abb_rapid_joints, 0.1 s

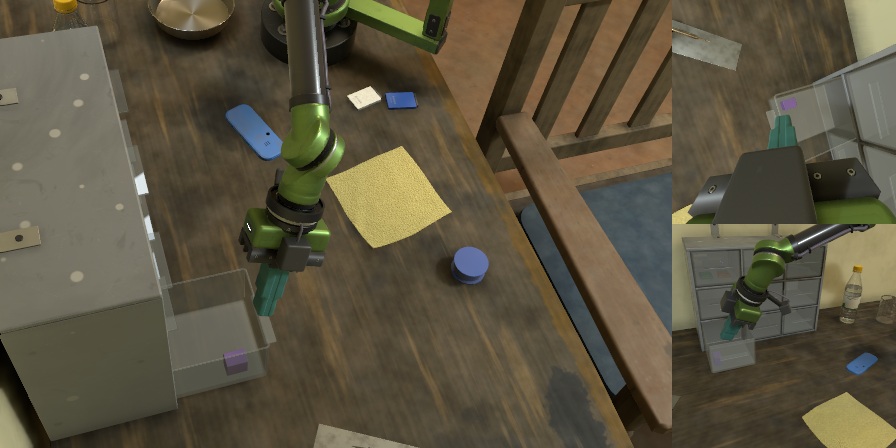R joints -15 44 19 73 -50 49 -6, 574 234 123, 49 2 -87, 59 -75 31, 0. Camera 1041 468 1061, -54 -18 -82, -45 89 10
MoveAbsJ [-14.9,44.0,18.9,73.4,-50.3,49.1,-5.8], vmax, fine, tool0;
g_MoveTo 0.0;

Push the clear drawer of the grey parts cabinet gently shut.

MoveAbsJ [-25.5,41.5,9.3,79.5,-59.5,46.3,11.4], vmax, fine, tool0;
g_MoveTo 0.4;
